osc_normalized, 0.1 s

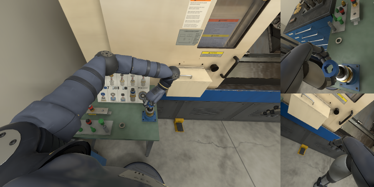R 423 -359 345, 0 0 -100, 98 17 0, 96, tips 15 -12 123, 21 106 124, 4 106 125, -13 107 122, -28 104 102. L 477 103 179, 0 -1 -100, 81 -59 1, 40, tips 15 -17 124, 24 -72 126, 6 -72 125, -10 -43 56, -22 -42 51. Base. Head 22 50. Camera 122 28 696, 60 24 -77, 37 -93 0

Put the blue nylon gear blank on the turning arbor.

[0.000, 0.000, 0.000, 0.000, 0.000, 0.000, -1.00, 0.000, 0.000, 0.000, 0.000, 0.000, 0.000, 0.000, 0.000, 0.000, 0.000, 0.000, 0.000, 0.000, 0.000, 0.000, 0.000, 0.000, 0.000, 0.000, 0.000, 0.000, 0.48, 0.000, 0.000, 0.000, 0.000, 0.000, 0.000, 0.000, 0.000, 0.000, 0.000, 0.000, 0.000, 0.000, 0.000, 0.000, 0.000, 0.000, 0.000, 0.000, 0.000]
